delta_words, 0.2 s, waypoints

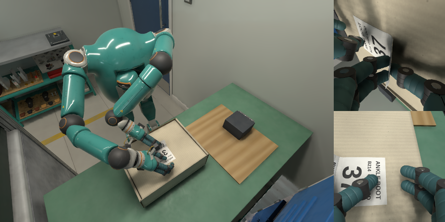R -18 672 297, 65 72 25, 51 -18 -84, 30, tips 0 -24 145, 12 23 147, -12 24 147. L -63 676 381, 75 63 -21, -36 65 67, 0, tips 0 7 144, 12 -6 145, -12 -5 146. Base. Camera 808, -2 75 66, 100 3 0

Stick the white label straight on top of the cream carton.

R right 1 down 8 away 2 tipaway 0 open 1t500500500i500500500m500500500 L down 2 tipaway 1 tipleft 1t500490495i500509496m500511495 B500500500
